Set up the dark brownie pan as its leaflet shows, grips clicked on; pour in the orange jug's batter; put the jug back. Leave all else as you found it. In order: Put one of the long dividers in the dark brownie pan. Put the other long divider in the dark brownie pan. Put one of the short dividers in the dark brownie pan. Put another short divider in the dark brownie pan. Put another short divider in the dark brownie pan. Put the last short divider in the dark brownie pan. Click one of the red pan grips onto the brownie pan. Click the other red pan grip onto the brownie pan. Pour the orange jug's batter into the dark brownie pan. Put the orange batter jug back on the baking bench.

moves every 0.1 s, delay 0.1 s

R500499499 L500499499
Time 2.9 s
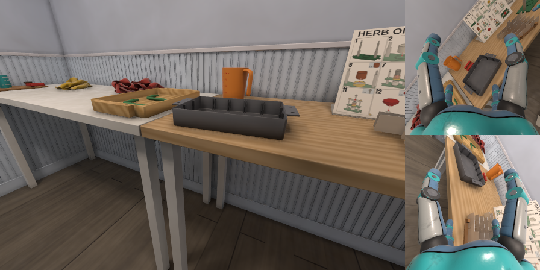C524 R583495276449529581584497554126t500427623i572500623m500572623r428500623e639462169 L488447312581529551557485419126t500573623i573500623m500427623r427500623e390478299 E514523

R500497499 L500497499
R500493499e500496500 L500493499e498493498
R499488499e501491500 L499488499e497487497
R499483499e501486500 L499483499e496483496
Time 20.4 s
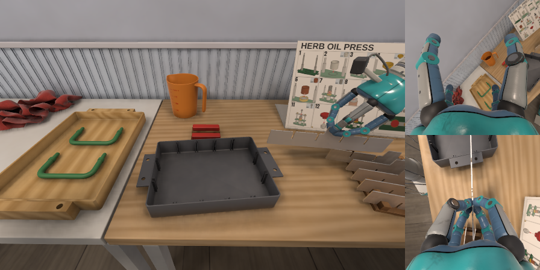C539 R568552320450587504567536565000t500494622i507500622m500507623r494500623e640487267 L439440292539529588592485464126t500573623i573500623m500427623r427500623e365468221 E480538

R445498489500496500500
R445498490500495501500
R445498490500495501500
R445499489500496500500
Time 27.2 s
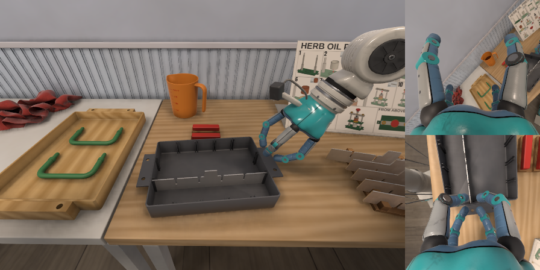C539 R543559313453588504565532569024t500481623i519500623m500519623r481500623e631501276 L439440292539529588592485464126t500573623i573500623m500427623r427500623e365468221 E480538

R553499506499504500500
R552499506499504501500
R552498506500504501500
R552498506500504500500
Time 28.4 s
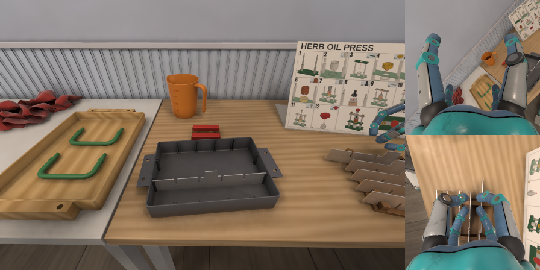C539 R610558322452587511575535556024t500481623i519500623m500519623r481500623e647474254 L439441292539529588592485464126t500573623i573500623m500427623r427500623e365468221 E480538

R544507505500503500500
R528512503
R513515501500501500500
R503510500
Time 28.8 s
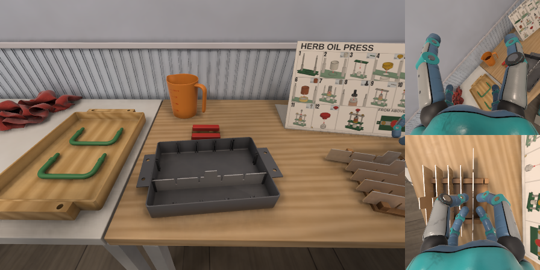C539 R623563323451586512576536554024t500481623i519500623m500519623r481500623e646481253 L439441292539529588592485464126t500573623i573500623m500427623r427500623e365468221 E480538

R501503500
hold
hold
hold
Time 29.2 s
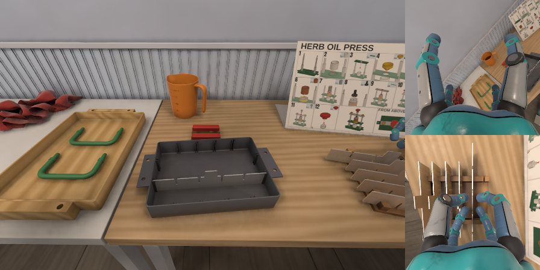C539 R623564323451587512577536554024t500481623i519500623m500519623r481500623e646482253 L439441292539529588592485464126t500573623i573500623m500427623r427500623e365468221 E480538

R500508500
R500517500
R500519500500501500500
R501516500
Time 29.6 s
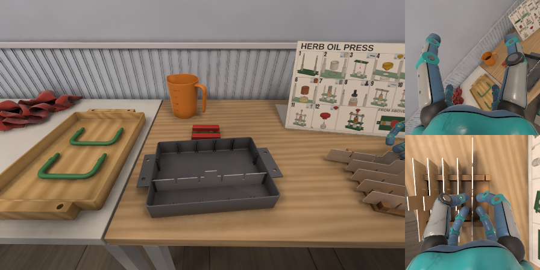C539 R623570323451587512577536553024t500481623i519500623m500519623r481500623e645487254 L439441292539529588592485464126t500573623i573500623m500427623r427500623e365468221 E480538

R500508500
hold
R500499500
hold
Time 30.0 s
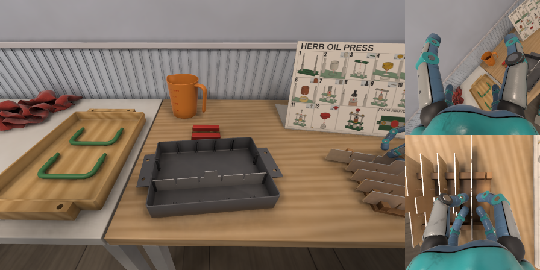C539 R623572324452587512577536553024t500481623i519500623m500519623r481500623e645489254 L439441292539529588592485464126t500573623i573500623m500427623r427500623e365468221 E480538

Rt500504500i496500500m500495500r504500500
Rr505500500
Rt500504500i495500500m500494500r505500500
Rt500505500i495500500m500494500r506500500
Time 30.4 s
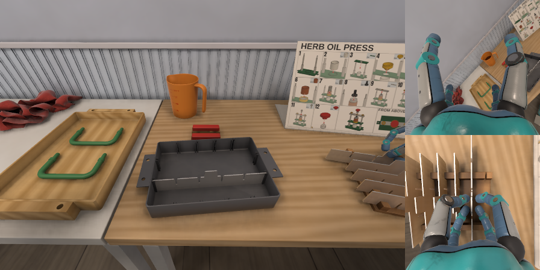C539 R623572324452587512577535553016t500485623i515500623m500515624r485500623e645489254 L439441292539529588592485464126t500573623i573500623m500427623r427500623e365468221 E480538

Ri495500500m500494500r506500500
Rt500505500i495500500m500494500r506500500
Rt500505500i495500500m500494499r506500499
Rt500505500i495500500m500493499r506500499
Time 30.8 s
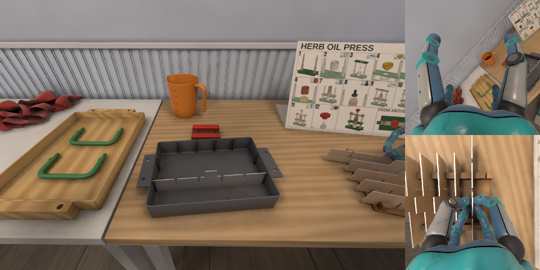C539 R623572324452587512577535553005t500490623i510500624m500509624r490500624e645489254 L439441292539529588592485464126t500573623i573500623m500427623r427500623e365468221 E480538

Rt500499500m500499499r501500499
Rt500511493i482500489m500481488r518500489
Rt500523483i469500473m500467472r533500473
Rt500529474i462500459m500460457r540500458
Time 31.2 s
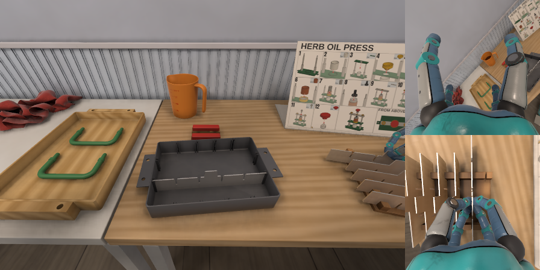C539 R623572323452587512577535553000t500493622i507500623m500507623r493500623e645489254 L439441292539529588592485464126t500573623i573500623m500427623r427500623e365468221 E480538

R500497499t500527476i464500461m500461459r538500460
R501487500i464500462m500462459
R501475500t500526478
R499461500
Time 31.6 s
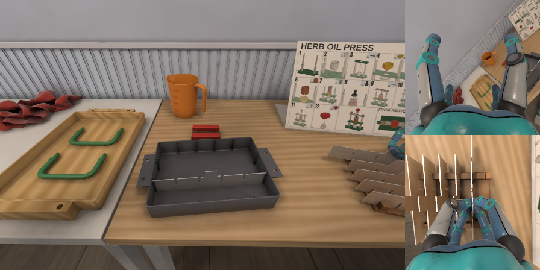C539 R623567323452587512577535553000t500494621i506500622m500506623r493500623e646485253 L439441292539529588592485464126t500573623i573500623m500427623r427500623e365468221 E480538

R494454500
R477463499500498500500
R459479500500496500500e500476507
R449491500500495500500
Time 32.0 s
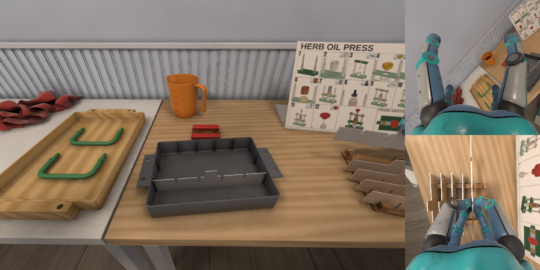C539 R614552324452587511576535555000t500494621i506500622m500506623r493500623e647471254 L439440292539528588592485464126t500573623i573500623m500427623r427500623e365468221 E480538

R445496501500495501500
R444498501500496501500
R444499500500496500500
R445499500500496500500
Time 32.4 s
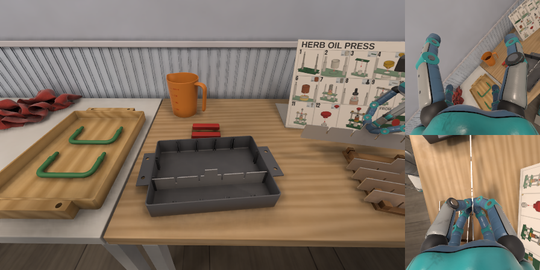C539 R590551324451587508572535560000t500494621i506500622m500506623r493500623e645472262 L439439292539529588592485464126t500573623i573500623m500427623r427500623e365468221 E480538

R445499501500495501500
R445499501500495501500
R444499500500496500500
R444498500501496500500
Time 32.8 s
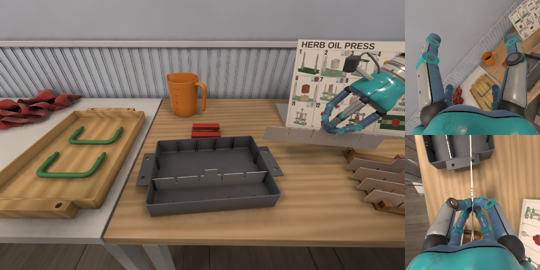C539 R566552324451587504568535565000t500494621i506500622m500506623r493500623e640483271 L439439292539529588592485464126t500573623i573500623m500427623r427500623e365468221 E480538

R444498501501495500500
R445499501500495501500
R445499501500496501500
R445499500500496500500
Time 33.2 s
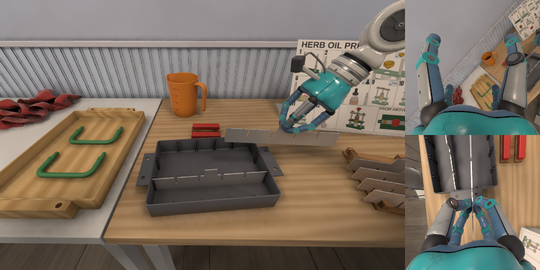C539 R542552324450587501563535569000t500494621i506500622m500506623r493500623e628496282 L439439292539529588592485464126t500573623i573500623m500427623r427500623e366468221 E480538

R445499500500496500500
R445499500500495500500
R445499500500495500500
R447501500500496500500e455512521
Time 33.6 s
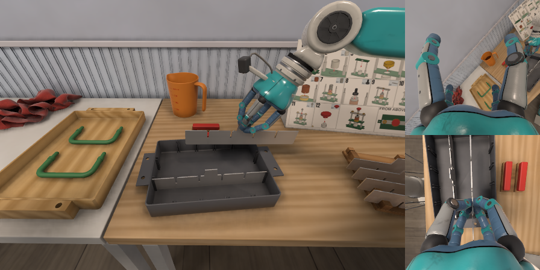C539 R521552324450587498558535573000t500494621i506500622m500506623r493500623e615504291 L439439292539529588592485464126t500573623i573500623m500427623r427500623e366468221 E480538

R452505500501496500500
R468511500t500525479i464500461m499462459
R486516499
R497510500500500501500
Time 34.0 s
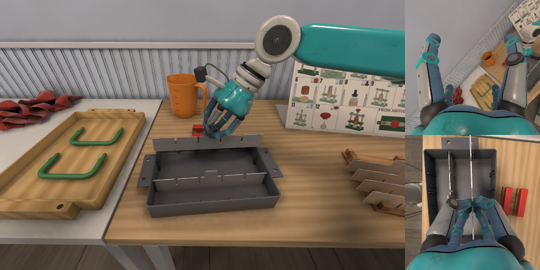C539 R504558325451587496555535576000t500494621i506500622m500506623r493500623e597511298 L439441292539529588592485464126t500573623i573500623m500427623r427500623e366468221 E480538

R501503499
hold
hold
hold
hold
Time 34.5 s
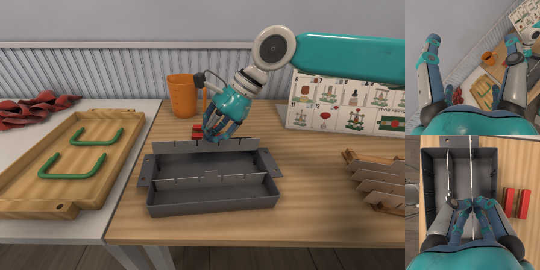C539 R504559325450587496555535576000t500494621i506500622m500506623r493500623e597511297 L439441292539529588592485464126t500573623i573500623m500427623r427500623e365468221 E480538

hold
R500499499501501498500
R500500499501501497500
R500500499501501497500
R500500499502501497500
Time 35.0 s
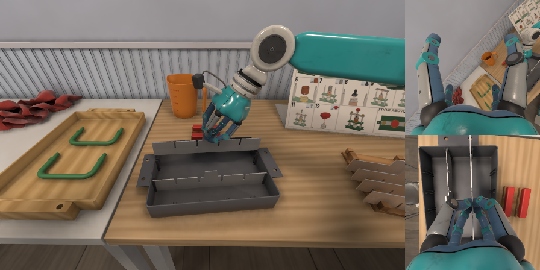C539 R504559324453588497557533576000t500494621i506500622m500506623r493500623e596511298 L439441292539529588592485464126t500573623i573500623m500427623r427500623e365468221 E480538

R500500498502501497500
R500500498502501497500i464501461m499462459r538501459
R500502499501501498500
R500505499
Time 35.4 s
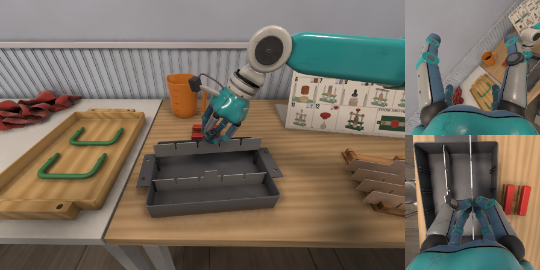C539 R504560324456590500559528575000t500494621i506500622m500506623r493500623e595511298 L439441292539529588592485464126t500573623i573500623m500427623r427500623e365468221 E480538

R499505499t499525480i464501461m499462459r538501459
R498503499t499525480i464501461m499462459r538501459
R498503499t499525480i464501461m499462459r538501459
R499505499t499525480i464501461m499462459r538501459
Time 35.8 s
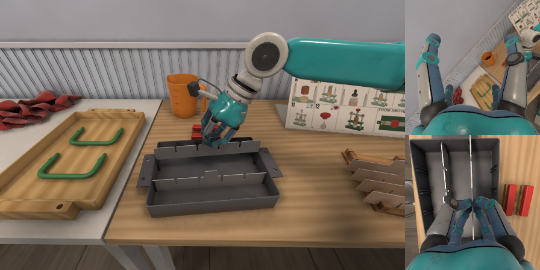C539 R503563324457590500559528575000t500494621i506500622m500506623r493500623e594512298 L439441292539529588592485464126t500573623i573500623m500427623r427500623e365468221 E480538

R501509499500500502500t499525480i464501461m499462459r538501459
R502512499500500503500t499525480i464501461m499462459r538501459
R502514499t499525480i464501461m499462459r538501459
R501515500t499525480i464501461m499462459r538501459
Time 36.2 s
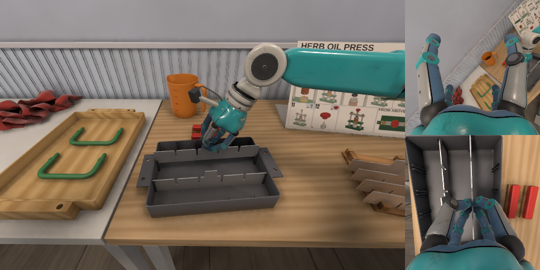C539 R503567324454589500559530575000t500494621i506500622m500506623r493500623e595515296 L439441292539529588592485464126t500573623i573500623m500427623r427500623e365468221 E480538

R500512500t499525480i464501461m498462459r538501459
R500509499t499525480i464501461m498462459r538501459
R500506499t499525480i464501461m498462459r538501459
R501504499t499525480i464501461m498462459r538501459
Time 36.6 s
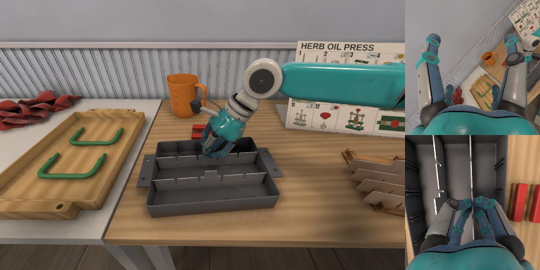C539 R503573324455589500559530575000t500494621i506500622m500506623r493500623e594517295 L439441292539529588592485464126t500573623i573500623m500427623r427500623e365468221 E480538

Rt499525480i464501461m498462459r538501459
Rt499525480i464501461m498462459r538501459
Rt499525480i464501461m498462459r538501459
Rt499525480i464501461m498462459r538501459
Rt499519486i470501473m498468471r532501471
Rt500507496i488500493m499487493r513500493
Rt500499500i501500500m500501500r499500500
Rt500498500i502500500m500502500r498500500
Rt500497499i503500499m500503499r497500499
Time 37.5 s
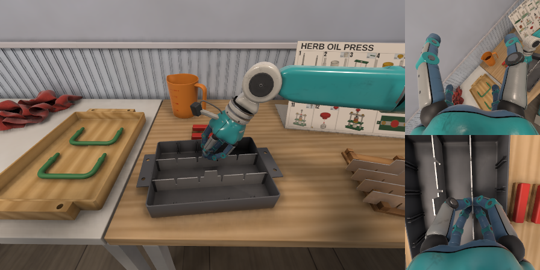C539 R503573324454589500559530575004t500491622i509500623m500509624r491500623e594517294 L439441292539529588592485464126t500573623i573500623m500427623r427500623e365468221 E480538

Rt500497499i503500499m500503499r496500499
Rt500490501i510500500m500511500r490500500
Rt500489502i510500501m500512500r489500501
Rt500494501i507500501m500508500r493500501
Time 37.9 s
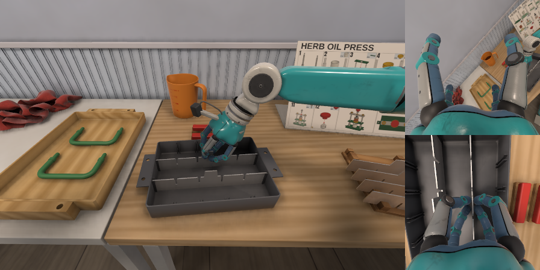C539 R504574324455589500559530575016t500485622i514500622m500514623r486500622e594517294 L439441292539529588592485464126t500573623i573500623m500427623r427500623e365468221 E480538

Rm500502500
Rt500501500
hold
hold
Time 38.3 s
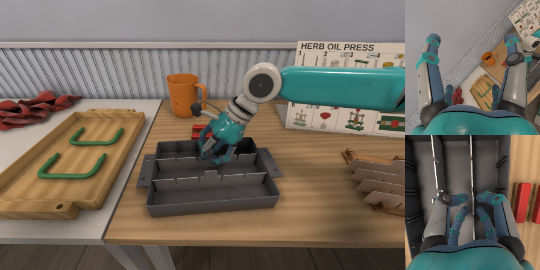C539 R504574324455589500559530575025t500481623i519500623m500519623r481500623e594517294 L439441292539529588592485464126t500573623i573500623m500427623r427500623e365468221 E480538

hold
R500497500
R500486500
R503473499500499500500
R515467498501495497500
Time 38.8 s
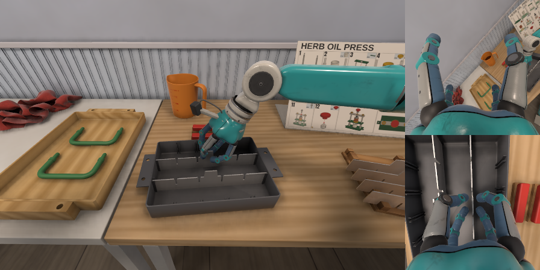C539 R503570324454589500559530575024t500481623i519500623m500519623r481500623e595515295 L439441292539529588592485464126t500573623i573500623m500427623r427500623e365468221 E480538

R529468497502491493500e521474510
R540478497503488490500
R547491496504486488500
R549497496503485488500
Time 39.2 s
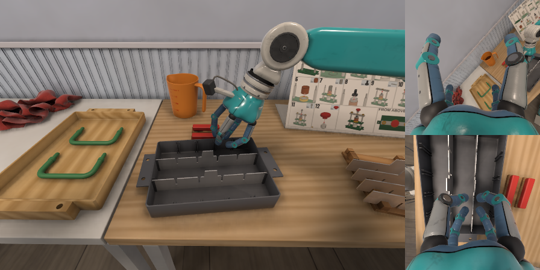C539 R517559323465594498550521584024t500481623i519500623m500519623r481500623e605504298 L439440292539529588592485464126t500573623i573500623m500427623r427500623e365468221 E480538

R550498496502484488500
R550498496502484488500
R549498495501484489500
R549498496500484489500
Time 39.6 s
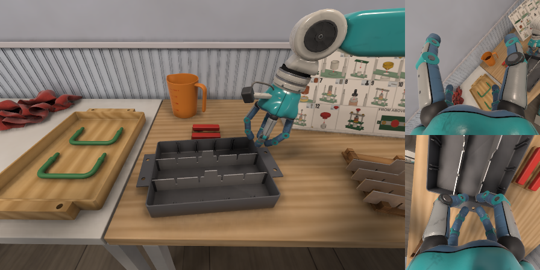C539 R539559322482598496532510594024t500481623i519500623m500519623r481500623e616495295 L439440292539529588592485464126t500573623i573500623m500427623r427500623e365468221 E480538

R549498496500484488500
R549498496499484488500
R549498496498484489500
R549498496498484489500
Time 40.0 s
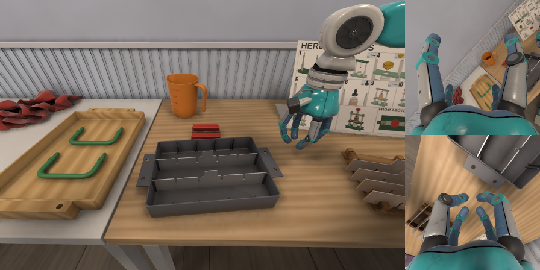C539 R560559320500600493510507599024t500481623i519500623m500519623r481500623e624487291 L439440292539529588592485464126t500573623i573500623m500427623r427500623e365468221 E480538

R550498495497484489500
R550498495496484489500
R549498496496485489500
R549498496496485489500
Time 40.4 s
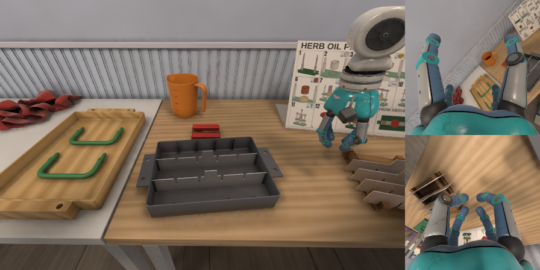C539 R579558319516598491490511599024t500481623i519500623m500519623r481500623e629481288 L439440292539529588592485464126t500573623i573500623m500427623r427500623e365468221 E480538

R549498496495485489500
R549498497494485489500
R549499496493485489500
R548501496493485490500
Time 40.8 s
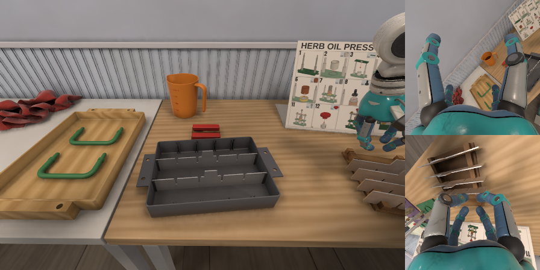C539 R604558317536593489469523592024t500481623i519500623m500519623r481500623e634473282 L439440292539529588592485464126t500573623i573500623m500427623r427500623e365468221 E480538

R544504496493487491500
R529511497495491494500
R515516498498496496500e498509502
R505512500e497506504
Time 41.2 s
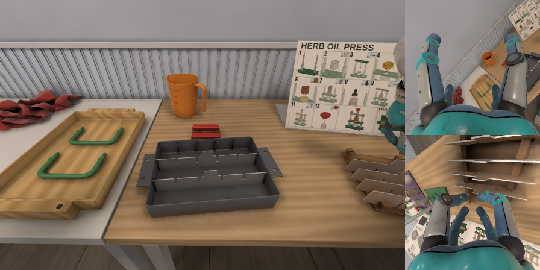C539 R619562316548587488458535584024t500481623i519500623m500519623r481500623e635473281 L439440292539529588592485464126t500573623i573500623m500427623r427500623e365468221 E480538

R501504500500499500500
hold
R500498499500500500500
hold
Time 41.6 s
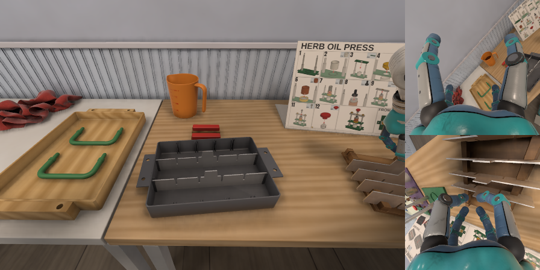C539 R620564316548587488457535583024t500481623i519500623m500519623r481500623e635474281 L439441292539529588592485464126t500573623i573500623m500427623r427500623e365468221 E480538

hold
hold
R499507498
R499516498500501500500
R499518498
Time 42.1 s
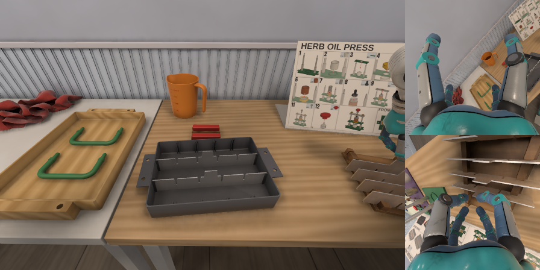C539 R620566316549587488458535583024t500481623i519500623m500519623r481500623e634476282 L439441292539529588592485464126t500573623i573500623m500427623r427500623e365468221 E480538

R499515499
R500508499
hold
hold
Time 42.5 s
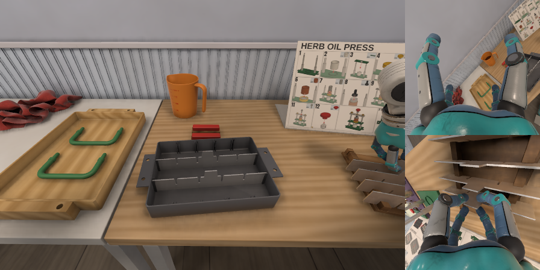C539 R620572316548587488458535584024t500481623i519500623m500519623r481500623e634479282 L439441292539529588592485464126t500573623i573500623m500427623r427500623e365468221 E480538

Rt500504500i496500500m500497500r504500500
Rt500505500m500496500r505500500
Rt500505500i495500500m500496500r505500500
Rt500505500i495500500m500496500r505500500
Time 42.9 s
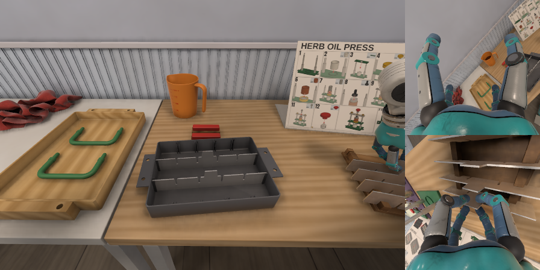C539 R620572316548587488458535584018t500485623i516500623m500516623r484500623e634479282 L439441292539529588592485464126t500573623i573500623m500427623r427500623e365468221 E480538

Rt500505500i495500500m500496500r505500500
Rt500505500i495500500m500496500r505500500
Rt500505500i495500500m500495500r506500500
Rt500505500i495500500m500495500r506500500
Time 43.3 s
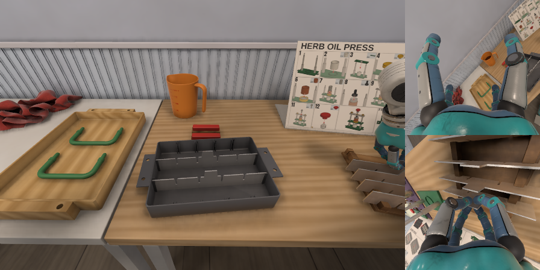C539 R620572316548587488458535584008t500491623i511500623m500512623r489500624e634479282 L439441292539529588592485464126t500573623i573500623m500427623r427500623e365468221 E480538

Rt500500499i495500500m500495500r501500499
R500500500t500501499i497500499m500499499r503500498
Rt500514492i482500488m500483489r520500487
Rt500525482i468500472m500469474r534500472
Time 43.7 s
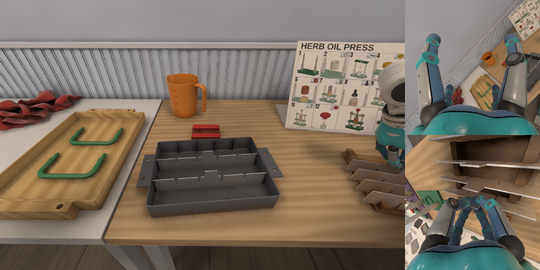C539 R620572316548587488458535584003t500492623i507500623m500509623r492500623e634479282 L439441292539529588592485464126t500573623i573500623m500427623r427500623e365468221 E480538

R500497499t500531474i462500459m500462461r540500459
R500487499t500529474i463500460m500464463r539500460
R500474499
R499460500t500528475
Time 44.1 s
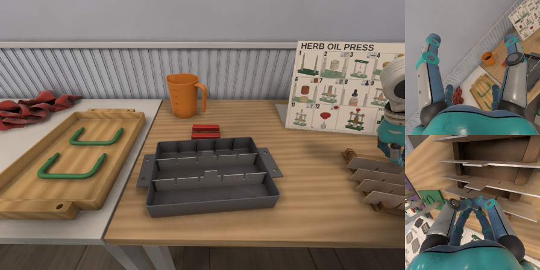C539 R620567315548587488458535584000t500494622i506500622m500507622r493500622e635476281 L439441292539529588592485464126t500573623i573500623m500427623r427500623e365468221 E480538

R495453501500498500500r538500461
R479463505500492500500
R461480510500485500500
R451492512500482500500
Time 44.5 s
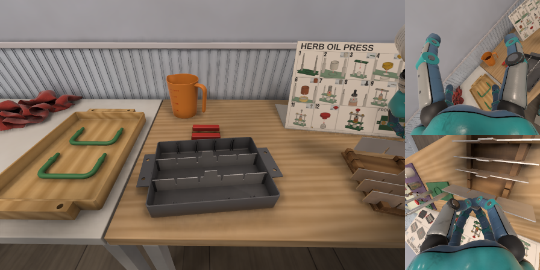C539 R613553317549587492451535580000t500494622i506500622m500507622r493500622e635469281 L439440292539528588592485464126t500573623i573500623m500427623r427500623e365468221 E480538

R449497513500481500500
R450499511500480500500
R450500509500480500500
R450500508500480500500
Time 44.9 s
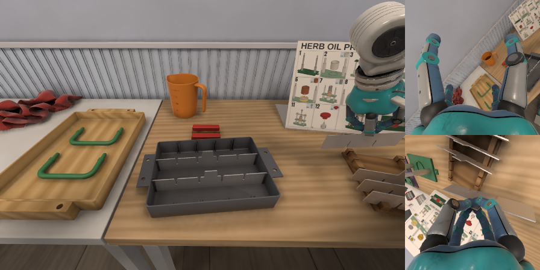C539 R589552323549587508428535560000t500494622i506500622m500507622r493500622e625480292 L439441292539529588592485464126t500573623i573500623m500427623r427500623e365468221 E480538

R450500507500481500500
R451499505500481500500e470513522
R451499504500480500500e470512520
R451499503500480500500e468513518
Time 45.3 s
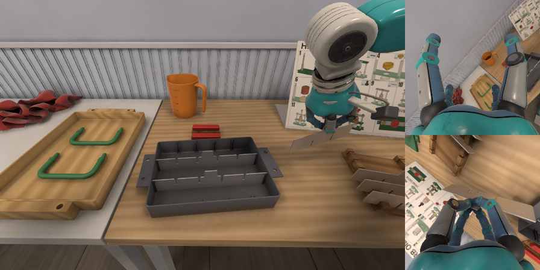C539 R570552326546587520416536540000t500494622i506500622m500507622r493500622e616486299 L439440292539529588592485464126t500573623i573500623m500427623r427500623e365468221 E480538

R452500501500481501500
R452499500501481501500
R452499498501480500500
R452499497500480500500
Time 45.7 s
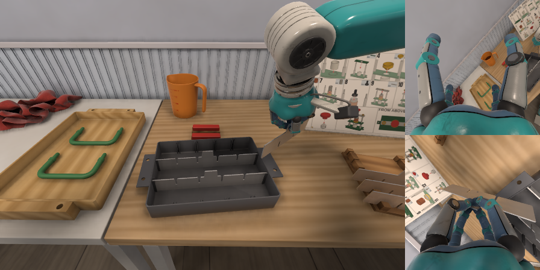C539 R549553327538587533408535514000t500494622i506500622m500507622r493500622e602491306 L439440292539529588592485464126t500573623i573500623m500427623r427500623e365468221 E480538

R453499496500480500500
R453499495500481501500
R453499493500481501500
R454499492500480500500
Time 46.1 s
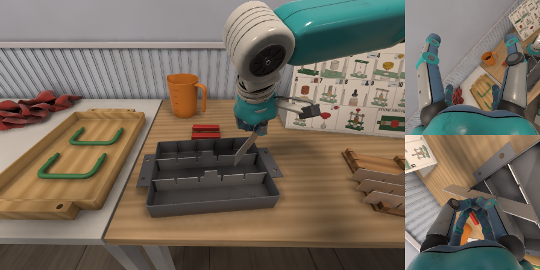C539 R526553325525587543408535484000t500494622i506500622m500507622r493500622e583494311 L439440292539529588592485464126t500573623i573500623m500427623r427500623e365468221 E480538

R454499491500480500500
R454499490500481501500t500528476i463499459r538499462
R454499488500480501500
R455499487500480500500e466497501
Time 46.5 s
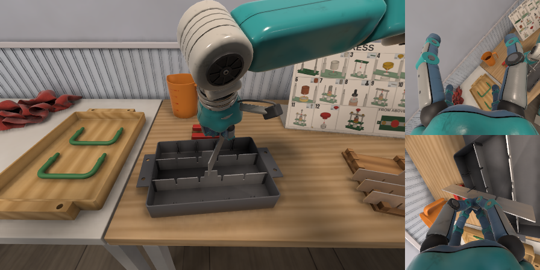C539 R505553321512587548417535457000t500494622i506500622m500507622r493500622e569495312 L439440292539529588592485464126t500573623i573500623m500427623r427500623e365468221 E480538

R455499486500481500500e466496500
R456501485500481500500
R460505486500482501500
R474511490500488501500
